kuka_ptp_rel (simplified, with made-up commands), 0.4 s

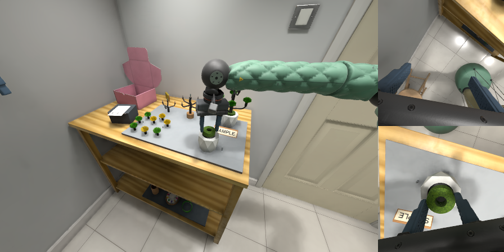R joints 105 41 -90 126 -75 91 -100, 570 -73 114, 0 0 -100, -10 100 0, 51. L joints 20 110 -1 110 115 -102 18, 520 632 284, 0 0 -100, 0 -100 0, 110. Torso joints 444. Base. Head 1 35. Camera 146 5 421, 82 1 -57, 1 -100 0

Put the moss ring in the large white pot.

R: PTP_REL {A1 -1.02, A2 0.09, A3 -0.59, A4 0.40, A5 -1.37, A6 -0.60, A7 0.18}
R: GRIP(45.8)
L: PTP_REL {A1 0.06, A2 -0.03, A3 -0.05, A4 0.00, A5 -0.02, A6 -0.01, A7 -0.01}
